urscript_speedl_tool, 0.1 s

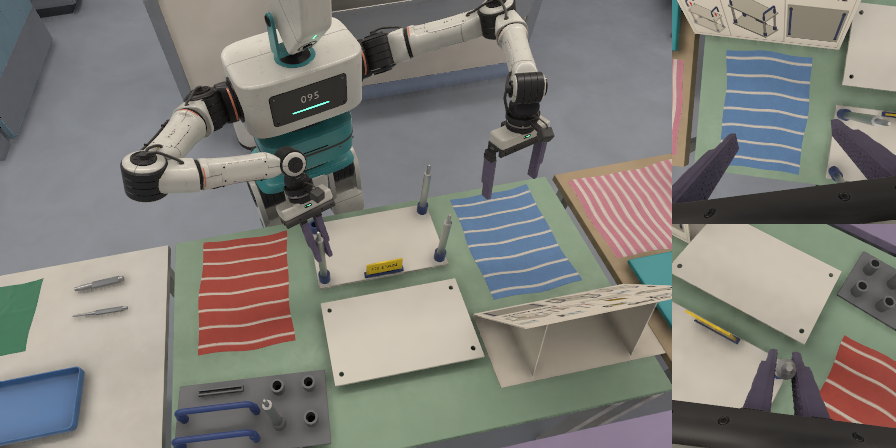R -85 980 610, 23 89 -39, -86 -1 -51, 19. L 383 884 741, 8 99 -15, -90 0 -44, 128. Base. Camera 1142, -4 81 58, 100 5 0

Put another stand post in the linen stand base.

speedl(in_tool([-0.003, 0.001, 0.023, 0.00, 0.00, 0.00]), a=5) # right
rq_move(255) # right
speedl(in_tool([0.000, 0.000, 0.000, 0.00, 0.00, 0.00]), a=5) # left
rq_move(0) # left
set_base([0.000, 0.000, 0.00])
